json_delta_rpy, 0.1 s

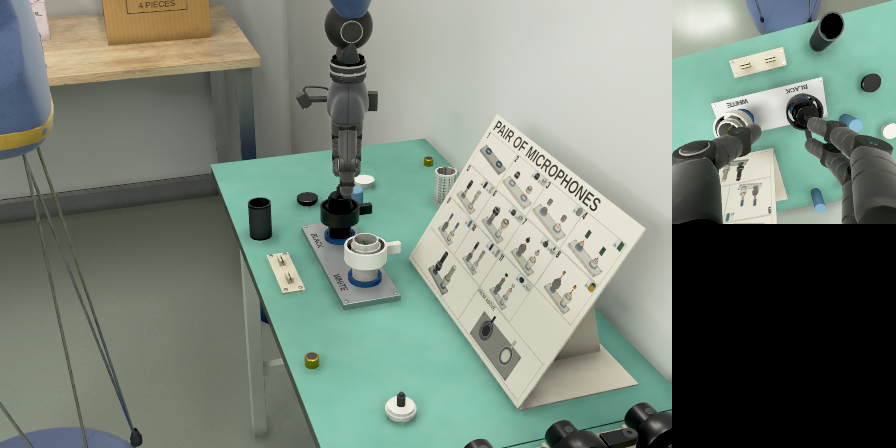R 634 -215 960, -1 1 -100, 37 93 1, 58, tips 0 -41 176, 15 40 178, -15 40 178. Base. Camera 138 -1417 1576, 32 82 -48, 93 -37 0

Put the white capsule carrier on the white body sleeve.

{"arm": {"position": {"x": -5.7, "y": -24.7, "z": -2.1}, "grip": 0.39}}
